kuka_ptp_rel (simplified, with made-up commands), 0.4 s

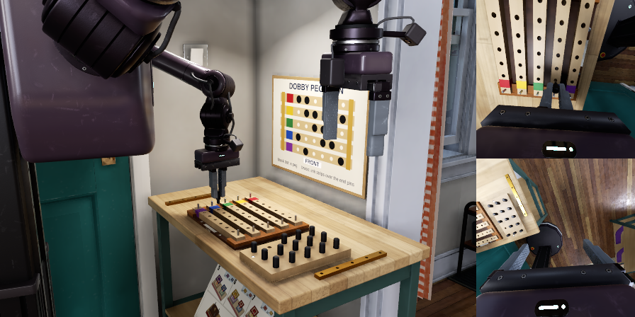R joints -41 134 58 123 -77 30 161, 399 -192 1131, 0 0 -100, 0 -100 0, 110. L joints 92 81 -117 122 -68 -13 -127, 332 339 892, 0 0 -100, -97 -25 0, 12. Torso joints 789. Base. Camera 69 -727 1252, 28 93 -24, 96 -29 -1

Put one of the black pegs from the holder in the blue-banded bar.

R: PTP_REL {A1 0.08, A2 -0.07, A3 0.07, A4 0.19, A5 -0.03, A6 0.01, A7 0.14}
L: PTP_REL {A1 -1.18, A2 -0.27, A3 -0.59, A4 -0.82, A5 1.71, A6 -0.70, A7 -0.86}
L: GRIP(6.3)
